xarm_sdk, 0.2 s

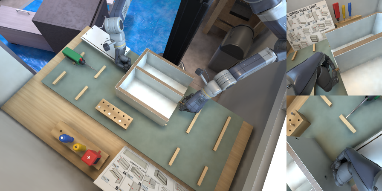R 446 -65 70, 0 87 -50, 33 -47 -82, 0, tips 21 44 80, 17 48 124, 6 43 74, -10 40 67, -22 39 60. L 449 250 58, 0 -35 -94, -100 -1 0, 0, tips 18 -36 106, 19 -54 108, 6 -44 66, -10 -42 59, -22 -40 54. Base. Camera 800 183 840, -33 -14 -93, -55 83 7
right.set_servo_cartesian([445.6, -65.0, 70.0, -121.4, -16.6, 10.0])
right.set_gripper_position(0)
right.move_thumb(20.9, 44.2, 80.3)
right.move_index(17.2, 47.6, 124.4)
right.move_middle(6.3, 43.4, 74.2)
right.move_ring(-10.2, 39.9, 66.6)
right.move_little(-22.3, 38.6, 60.0)
left.set_servo_cartesian([449.0, 249.9, 57.6, -180.0, -20.4, -89.6])
left.set_gripper_position(0)
left.move_thumb(17.8, -36.1, 106.1)
left.move_index(18.9, -53.6, 108.0)
left.move_middle(6.4, -44.2, 65.9)
left.move_ring(-9.8, -41.7, 59.0)
left.move_little(-21.5, -40.5, 53.6)
base.move(0.0, 0.0, 0.0)

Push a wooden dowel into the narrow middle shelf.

right.set_servo_cartesian([445.5, -65.1, 70.0, -121.4, -16.7, 10.0])
right.move_thumb(20.9, 44.4, 80.7)
right.move_index(16.9, 47.6, 124.4)
right.move_middle(6.3, 43.4, 74.1)
right.move_ring(-10.2, 39.9, 66.5)
right.move_little(-22.6, 38.6, 59.9)
left.set_servo_cartesian([448.4, 249.4, 57.2, -180.0, -20.4, -89.6])
left.set_gripper_position(2)
left.move_thumb(18.0, -38.8, 105.1)
left.move_index(20.0, -49.0, 105.0)
left.move_middle(6.4, -44.2, 64.6)
left.move_ring(-9.9, -42.7, 57.5)
left.move_little(-21.5, -41.0, 52.9)
base.move(0.0, -0.2, 0.0)
